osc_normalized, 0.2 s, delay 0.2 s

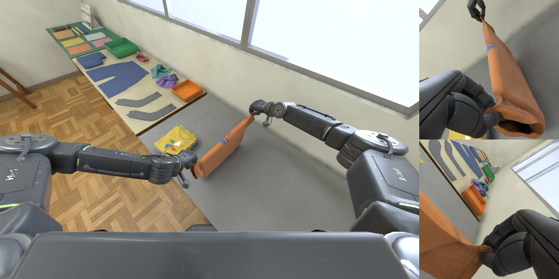R 689 -238 1046, 38 -1 -93, 69 67 27, 0, tips 13 37 102, 18 47 105, 3 46 104, -11 42 102, -24 43 91. L 383 74 1038, 8 -5 -100, -86 50 -9, 0, tips 13 -37 102, 17 -50 106, 4 -48 104, -11 -43 102, -23 -46 92. Base. Head 0 54. Camera 127 0 1587, 58 0 -82, 0 -100 0

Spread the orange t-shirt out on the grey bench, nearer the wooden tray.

[-0.023, -0.025, -0.019, 0.000, 0.000, 0.000, 1.00, 0.000, 0.000, 0.000, 0.000, 0.000, 0.000, 0.000, 0.000, 0.000, 0.000, 0.000, 0.000, 0.000, 0.000, 0.000, -0.029, -0.028, -0.019, 0.000, 0.000, 0.000, 1.00, 0.000, 0.000, 0.000, 0.000, 0.000, 0.000, 0.000, 0.000, 0.000, 0.000, 0.000, 0.000, 0.000, 0.000, 0.000, 0.000, 0.000, 0.000, 0.000, 0.000]
